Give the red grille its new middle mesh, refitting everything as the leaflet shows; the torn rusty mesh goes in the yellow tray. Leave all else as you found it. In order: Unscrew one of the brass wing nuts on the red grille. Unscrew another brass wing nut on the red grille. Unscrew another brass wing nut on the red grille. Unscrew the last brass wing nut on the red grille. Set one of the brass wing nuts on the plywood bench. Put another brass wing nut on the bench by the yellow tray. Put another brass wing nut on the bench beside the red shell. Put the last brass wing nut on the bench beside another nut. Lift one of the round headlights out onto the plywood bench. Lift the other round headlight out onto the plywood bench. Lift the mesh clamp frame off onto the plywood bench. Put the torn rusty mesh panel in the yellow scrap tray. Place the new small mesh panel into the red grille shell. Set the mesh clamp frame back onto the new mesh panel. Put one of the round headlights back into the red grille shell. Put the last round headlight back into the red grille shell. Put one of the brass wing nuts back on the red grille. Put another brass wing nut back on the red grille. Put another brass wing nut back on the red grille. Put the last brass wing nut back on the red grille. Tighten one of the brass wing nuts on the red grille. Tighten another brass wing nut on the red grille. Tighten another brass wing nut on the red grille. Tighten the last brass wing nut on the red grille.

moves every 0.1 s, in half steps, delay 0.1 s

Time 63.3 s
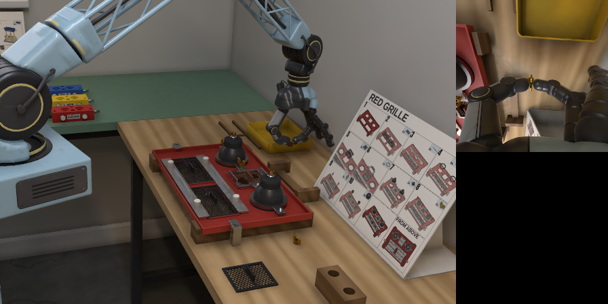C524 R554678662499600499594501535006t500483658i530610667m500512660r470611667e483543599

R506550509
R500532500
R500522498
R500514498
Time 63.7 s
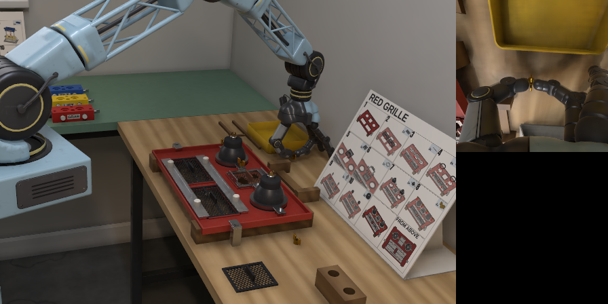C524 R557689666499600499594501535006t500483658i530610667m500512660r470611667e486553603

hold
hold
hold
Rt500501500m500499500
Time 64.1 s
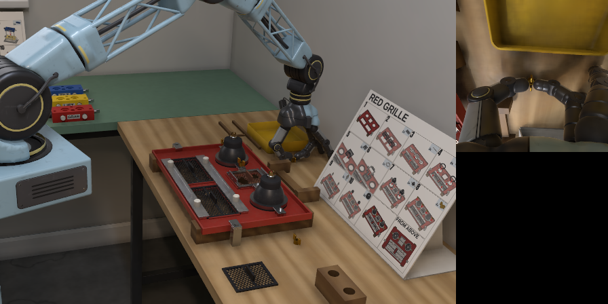C524 R557691666500600500594500535006t500483658i530610667m500512660r470611667e487553603

Rt500499500m500501500
hold
Rt500498500m500502500
Rt500498500
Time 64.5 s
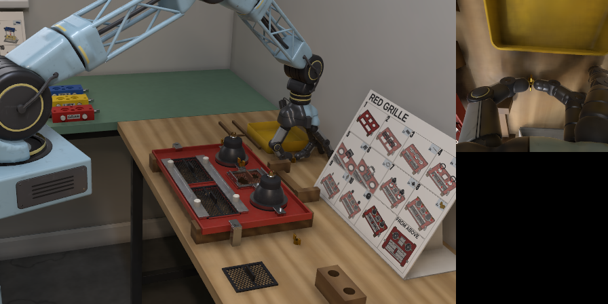C524 R557691666500600500594500535009t500481658i530610667m500514660r470611667e487553603

Rt500496500m500504500
Rt500495500i500504497m500507500r500504497
Rt500497500i500510493r500509494
Ri500511492r500510493
Ri500509493r500509493
